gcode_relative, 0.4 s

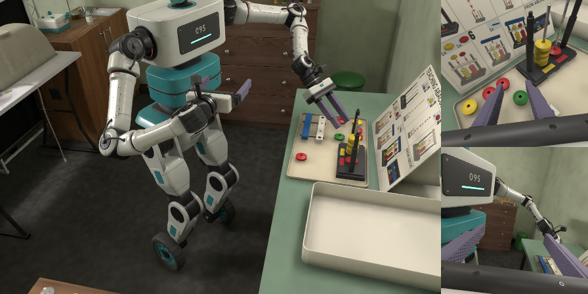R 345 -99 1110, -34 94 -7, 94 35 3, 128. L 588 250 873, 76 -9 -64, -12 -99 0, 48. Base. Camera 1070 -919 1645, -56 59 -58, 75 65 -6

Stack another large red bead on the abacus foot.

T2 G91 G1 X-11.7 Y76.5 Z-8.4 A-0.3 B-0.5 C-13.6 S47.5
